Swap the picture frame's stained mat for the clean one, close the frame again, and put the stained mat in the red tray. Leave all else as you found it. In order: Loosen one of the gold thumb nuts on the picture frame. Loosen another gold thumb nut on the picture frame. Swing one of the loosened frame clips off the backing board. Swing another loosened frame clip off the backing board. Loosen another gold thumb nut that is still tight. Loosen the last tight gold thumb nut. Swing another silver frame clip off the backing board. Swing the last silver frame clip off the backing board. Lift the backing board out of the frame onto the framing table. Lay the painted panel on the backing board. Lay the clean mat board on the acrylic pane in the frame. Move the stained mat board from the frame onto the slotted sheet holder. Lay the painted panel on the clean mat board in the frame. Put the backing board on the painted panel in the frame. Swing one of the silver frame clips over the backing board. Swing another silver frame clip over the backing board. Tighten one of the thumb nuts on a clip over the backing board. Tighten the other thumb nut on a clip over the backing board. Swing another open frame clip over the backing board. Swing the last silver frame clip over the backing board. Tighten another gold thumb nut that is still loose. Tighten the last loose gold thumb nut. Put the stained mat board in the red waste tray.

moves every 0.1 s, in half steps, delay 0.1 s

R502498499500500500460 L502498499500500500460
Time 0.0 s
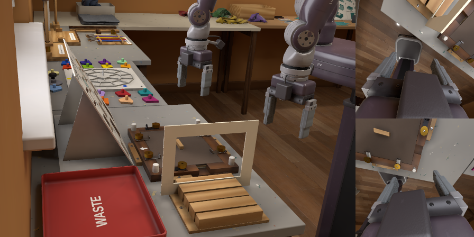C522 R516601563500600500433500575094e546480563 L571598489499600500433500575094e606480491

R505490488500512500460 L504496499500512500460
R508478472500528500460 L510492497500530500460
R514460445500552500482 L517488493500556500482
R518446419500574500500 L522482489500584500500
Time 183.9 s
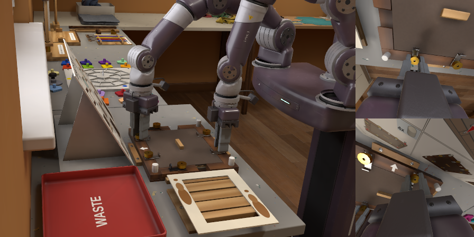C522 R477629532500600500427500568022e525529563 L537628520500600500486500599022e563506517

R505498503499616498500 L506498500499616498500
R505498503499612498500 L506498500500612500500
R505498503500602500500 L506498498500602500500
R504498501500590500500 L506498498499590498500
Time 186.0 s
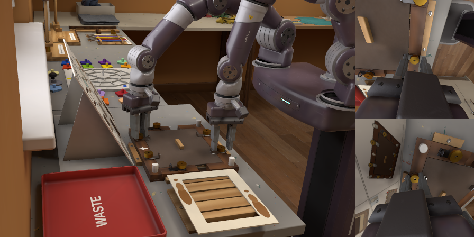C522 R477629533500600500576500565022e525530563 L537628520500600500598500519034e563506517

hold
R502498499500498500514 L501500502500500500503
hold
hold
L500498500
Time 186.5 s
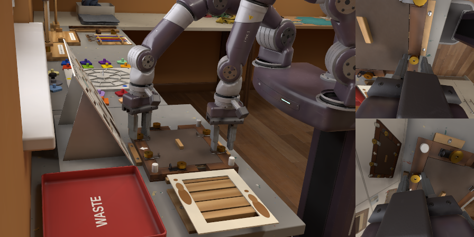C522 R477629532499600500575501566036e525530562 L537629520500600500598500519037e563506517

R505498503
R505490503 L500490500
R506478505500500500506 L501478497501500502505
R510454526500496500500 L509464476
R515436554500492500500 L522456449500498500500
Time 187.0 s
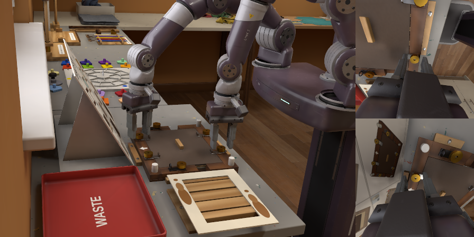C522 R477627532499600500575501566042e525528563 L537627520500600500598500519042e564505517

R526438576500486500500 L529464428500494500500
R538452587502482499500 L533478414498494501500
R548460592501480497500 L538492408497494499500
R553462592501478497500 L540498409
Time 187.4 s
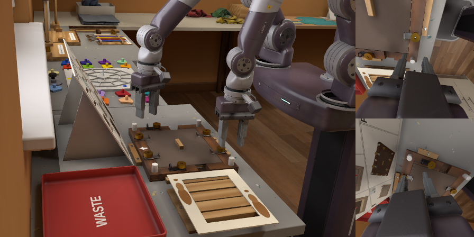C522 R482616547498600499568501573042e531514572 L542619505499600501598501522042e571499508

R557464593502478499500 L540500409499496498500
R561466592502478499538 L542500409498496501500
R564468589502476499500 L542500409498496501500
R565470586501476497500 L542502409497496499500
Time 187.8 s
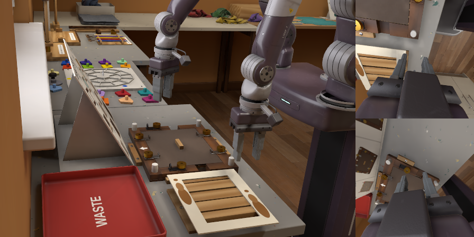C522 R494608566499600499556501583044e540501584 L550620486499600501597500525042e576498496

R563476581501478497500 L538510416497496499500
R559480572502480499500 L533518426497496499500
R544486553502486499500 L523516447497496499500
R527490533502492499500 L514512466
